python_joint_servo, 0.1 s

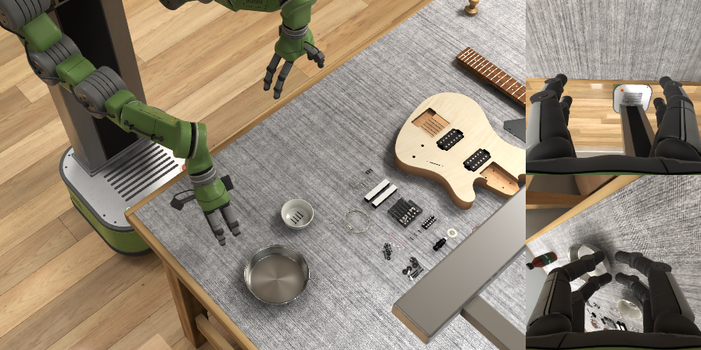R joints -8 28 51 31 143 96 -5, 754 -143 88, 50 -8 -86, -82 27 -50, 13, tips 18 -19 145, 18 10 143, -18 10 143, -18 -10 143. L joints 5 22 92 4 105 165 -170, 570 238 193, 0 0 -100, 0 -100 0, 126, tips 18 74 147, 18 -74 147, -18 -74 147, -18 74 147. Torso joints 618. Camera 1434 -592 1523, -43 36 -83, 66 75 -2
right.servo_j([-0.134, 0.486, 0.893, 0.534, 2.489, 1.676, -0.095])
right.gripper.move(0.013)
right.move_thumb(0.018, -0.019, 0.145)
right.move_index(0.018, 0.010, 0.143)
right.move_middle(-0.018, 0.010, 0.143)
right.move_ring(-0.018, -0.010, 0.143)
left.servo_j([0.082, 0.392, 1.612, 0.066, 1.834, 2.873, -2.961])
left.gripper.move(0.126)
left.move_thumb(0.018, 0.074, 0.147)
left.move_index(0.018, -0.074, 0.147)
left.move_middle(-0.018, -0.074, 0.147)
left.move_ring(-0.018, 0.074, 0.147)
torso.move(0.618)

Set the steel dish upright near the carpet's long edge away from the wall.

right.servo_j([-0.153, 0.548, 0.803, 0.519, 2.562, 1.535, -0.167])
right.gripper.move(0.020)
right.move_thumb(0.018, -0.022, 0.147)
right.move_index(0.018, 0.022, 0.147)
right.move_middle(-0.018, 0.022, 0.147)
right.move_ring(-0.018, -0.022, 0.147)
